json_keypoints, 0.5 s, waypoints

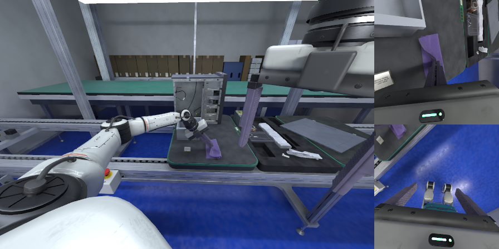R 365 73 348, 0 0 -100, 0 -100 0, 128. L 639 406 44, 52 -35 -78, 54 -57 62, 2. Camera 132 67 501, 60 64 -48, 73 -68 0
{"right": {"points": [365.4, 73.2, 468.3, 365.4, 147.3, 348.4, 365.5, -0.7, 348.3]}, "left": {"points": [576.5, 448.7, 137.0, 645.0, 400.2, 50.5, 633.5, 412.6, 37.2]}}

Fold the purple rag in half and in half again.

{"right": {"points": [365.5, 73.1, 468.3, 365.5, 147.2, 348.4, 365.6, -0.8, 348.3]}, "left": {"points": [561.1, 476.4, 114.4, 634.7, 416.9, 39.8, 625.8, 427.5, 25.3]}}
